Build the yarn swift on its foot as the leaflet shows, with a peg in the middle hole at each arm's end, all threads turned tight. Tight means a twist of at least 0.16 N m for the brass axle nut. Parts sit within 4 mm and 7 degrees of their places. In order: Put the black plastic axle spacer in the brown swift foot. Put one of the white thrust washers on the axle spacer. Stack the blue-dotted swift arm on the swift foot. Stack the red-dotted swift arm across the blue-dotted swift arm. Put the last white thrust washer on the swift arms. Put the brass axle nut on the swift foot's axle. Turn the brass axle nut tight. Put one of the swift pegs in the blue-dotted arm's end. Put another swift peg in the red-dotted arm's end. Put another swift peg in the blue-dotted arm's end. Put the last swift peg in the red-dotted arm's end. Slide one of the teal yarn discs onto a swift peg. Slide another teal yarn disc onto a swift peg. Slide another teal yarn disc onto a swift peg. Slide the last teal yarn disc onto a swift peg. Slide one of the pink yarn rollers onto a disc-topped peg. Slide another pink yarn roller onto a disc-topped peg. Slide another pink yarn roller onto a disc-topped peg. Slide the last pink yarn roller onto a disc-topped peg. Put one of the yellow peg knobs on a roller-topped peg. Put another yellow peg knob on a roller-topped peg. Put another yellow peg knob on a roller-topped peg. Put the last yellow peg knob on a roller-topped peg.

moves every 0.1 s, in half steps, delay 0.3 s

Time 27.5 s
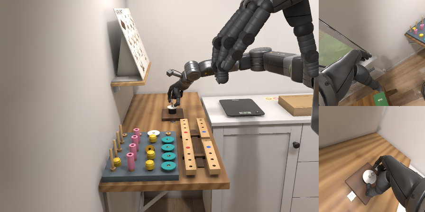C520 R506615572476597492465499594038t514511613i515583614m506544568r490541560l478540554e605560549 L532522339500600500600500493096t515512623i521394624m504394625r487393622l472396602e615505295

Rm500500501r500500502l500500502
Rl500500501
Rt501500500r499501501
Ri500501501m500500501
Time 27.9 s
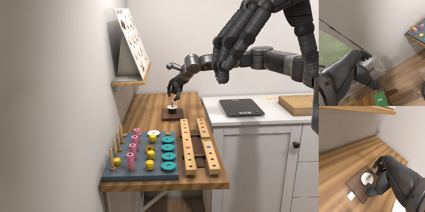C520 R506609572476597492465499594038t514511613i515583614m506544574r491539565l479539559e606558549 L532522339500600500600500493096t515512623i521394624m504394625r487393622l472396602e615505295

Rt501495505i501506506m500500512
Rt503488509i504515510m499514535
Rt497481509i506519508m499537547
Rt499483505i507512504m501558537r500500501
Rt500489501m501543518
Rt501495499i503502500m501527502
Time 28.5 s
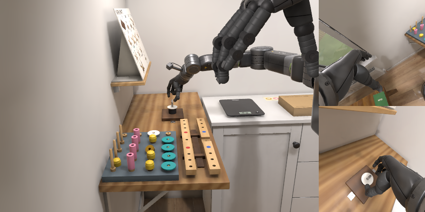C520 R506609572476597492465499594054t517502620i517595623m505549599r490540565l479539560e606558549 L532522339500600500600500493096t515512623i521394624m504394625r487393622l472396602e615505295

Rm500512499
hold
hold
R504478489503496500500t500510502i500496501m500495500
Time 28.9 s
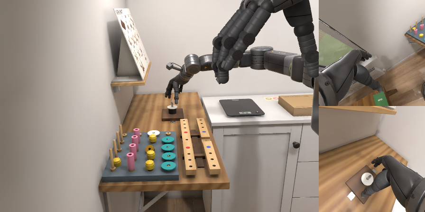C520 R506609572476597492465499594096t516488623i523605625m506601626r490540566l479539560e606558549 L532522339500600500600500493096t515512623i521394624m504394625r487393622l472396602e615505295

R509458474504488499500t500515502i500491501m500489500
R521450445507478496500t500516501i500488501m500489500
R532464417509470492500t500512500i500489500m500489500
R536478406511466491500t500510500i500489500m500488500
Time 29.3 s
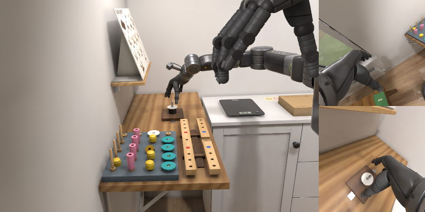C520 R506607571476597492463498593096t515492624i524603625m506603626r490540566l479539560e607558549 L532522339500600500600500493096t515512623i521394624m504394625r487393622l472396602e615505295

R536488406512462490500t499512500i500490500m500488500
R533496412512462490500t500508500i500489500m500488500
R531500416511462491500i500490500m500493500
R529502420511462491500t500503500i500496500m500495500
